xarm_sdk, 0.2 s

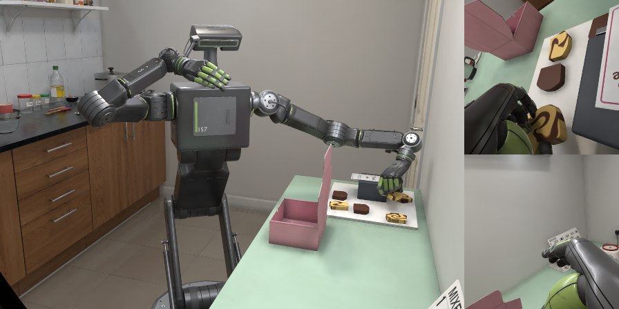R 351 -32 492, 34 75 -57, 92 -14 37, 96, tips 15 -12 123, 21 106 124, 4 106 125, -13 107 122, -28 104 102. L 349 619 62, 21 3 -98, -19 98 -1, 20, tips 17 -23 106, 17 -71 107, 6 -44 72, -10 -41 64, -21 -40 58. Base. Camera 1713 -402 662, -92 27 -27, 28 96 2
right.set_servo_cartesian([350.7, -32.0, 492.3, 147.1, -47.6, 106.8])
right.set_gripper_position(850)
right.move_thumb(14.9, -12.0, 123.1)
right.move_index(21.1, 105.6, 124.2)
right.move_middle(3.9, 106.3, 125.3)
right.move_ring(-12.6, 106.7, 121.6)
right.move_little(-28.1, 104.4, 102.2)
left.set_servo_cartesian([349.0, 619.4, 61.7, -179.3, 12.4, -169.1])
left.set_gripper_position(173)
left.move_thumb(16.9, -22.7, 106.2)
left.move_index(16.8, -70.9, 107.3)
left.move_middle(6.0, -43.5, 72.5)
left.move_ring(-9.8, -40.7, 64.4)
left.move_little(-21.4, -39.7, 58.0)
base.move(0.0, 0.0, 0.0)

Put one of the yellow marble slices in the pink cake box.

right.set_servo_cartesian([350.5, -32.1, 492.4, 147.0, -47.6, 106.9])
left.set_servo_cartesian([349.3, 617.0, 62.0, -179.3, 12.4, -169.1])
left.set_gripper_position(167)
left.move_thumb(17.1, -23.0, 105.9)
left.move_index(16.7, -70.4, 107.1)
left.move_middle(6.0, -43.5, 73.4)
left.move_ring(-9.8, -40.7, 64.6)
left.move_little(-21.4, -38.7, 59.0)
base.move(0.1, 0.0, 0.0)
